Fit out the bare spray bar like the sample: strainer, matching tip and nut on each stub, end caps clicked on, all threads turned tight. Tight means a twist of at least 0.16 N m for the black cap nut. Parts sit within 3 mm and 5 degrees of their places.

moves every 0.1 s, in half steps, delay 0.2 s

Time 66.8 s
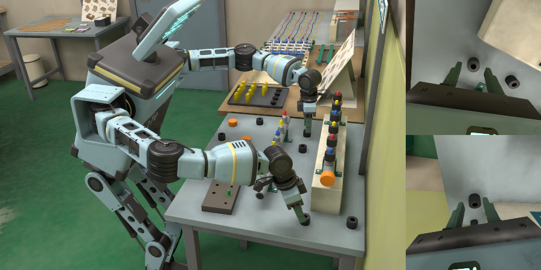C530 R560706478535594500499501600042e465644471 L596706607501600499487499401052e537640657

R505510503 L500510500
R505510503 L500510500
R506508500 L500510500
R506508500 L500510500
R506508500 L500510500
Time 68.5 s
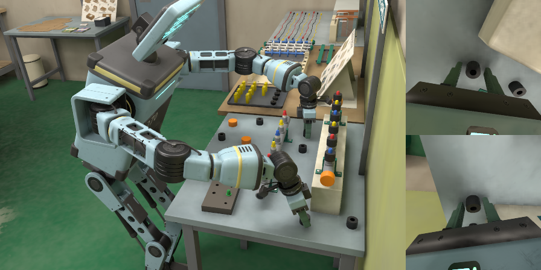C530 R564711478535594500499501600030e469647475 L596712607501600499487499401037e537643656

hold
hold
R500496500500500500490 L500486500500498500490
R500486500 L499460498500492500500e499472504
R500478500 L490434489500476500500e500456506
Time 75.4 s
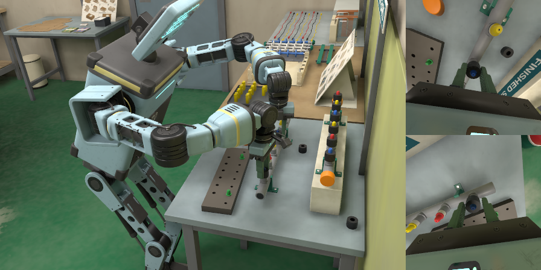C530 R536689512501600499471499404038e469634475 L558690572499600499599501487030e536624645

R500498500500448500484
R500500500500474500500
hold
hold
hold
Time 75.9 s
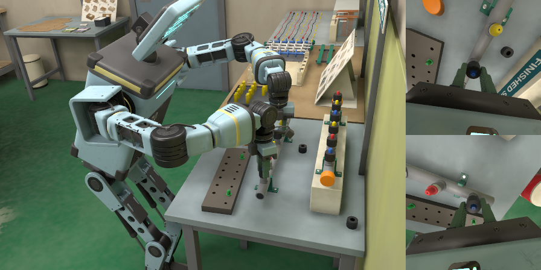C530 R536689512502600499527499404030e469634474 L558690572499600499599501487030e536624645

R501502502501510502492
R501502502501524502500 L500504500501504497500
R501502502500556500500 L500504500501540497500
R501502502502590499500 L500502500499586498500
R501502502502608499500e500492500 L500502500500610500500e501508502
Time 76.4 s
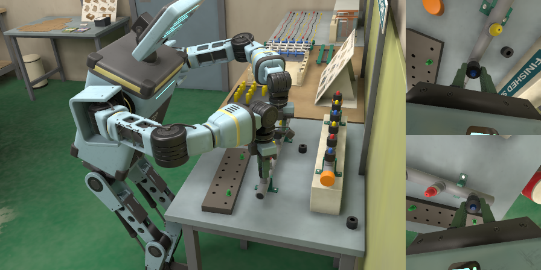C530 R536689512501600499514499401029e469634475 L558690572500600499598500482030e536625645

R501502502502612499500 L500502500500616500500
R500502500501612497500 L500502500499618498500
R500502500499612498500 L500502500500616500500e501510504
R500502500502612499500 L500502500500616500500
R500502500502612499500 L500502500500616500500e501504502
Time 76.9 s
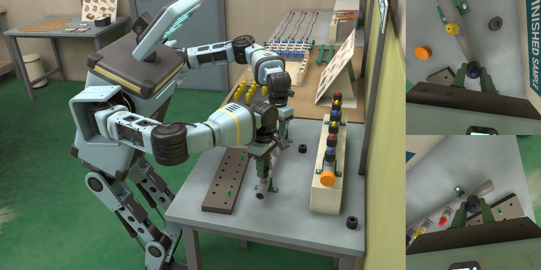C530 R536689512501600499423500436029e469633475 L558690572500600500535499406030e536628645

R497502499500612500500 L500502500500616500500
R497502499500612500500e495492497 L500502500500616500500
R497502499501614497500 L500502500500616500500
R497502499499614498500 L500502500499616498500e501508504
R496502499500612500500 L500502500500616500500
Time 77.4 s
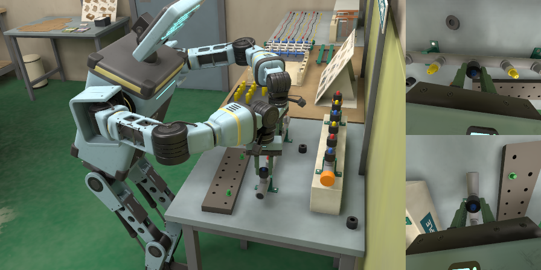C530 R537689513500600499406500535029e469632475 L558690572500600499433500426030e537630646

R496500499500612500500 L500502500502616499500e500504500
R496502499500612500500 L500502500501616497500
R494502500500612500500e497492499 L500502500500616500500e500504500
R494502502500614500500 L500502500500618500500
R494502502500612500500 L500504500499616498500
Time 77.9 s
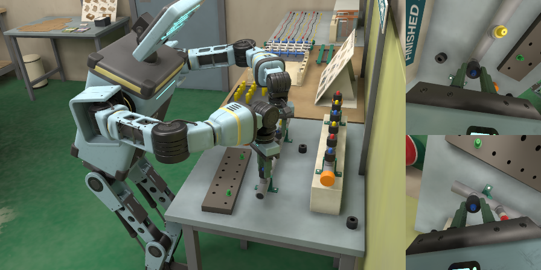C530 R537690512501600500485500599029e469631475 L558690572500600499403500526030e537631646

R494500502502610499500 L500504500499614498500e501502502
R495500504502612499500 L500502500499616498500
R495500504503612501500e501488502 L500504500499616498500
R495500504502612499500 L500504500499616498500
R495500504502612499504 L500504500499616498500
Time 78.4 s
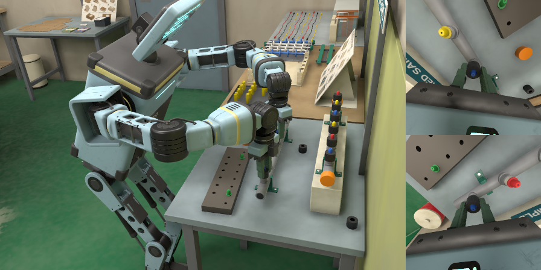C530 R537690512501600499579499561029e469629475 L558690572500600499479501598030e537633646

R497500505502612499500 L500504500500616500500e501502496
R497500505502612499500 L500504500500616500500
R497500505502608499500 L500502500499614498500
R499500504501574497500 L500502500500578500500
R499500504501530497500 L500502500500532500500
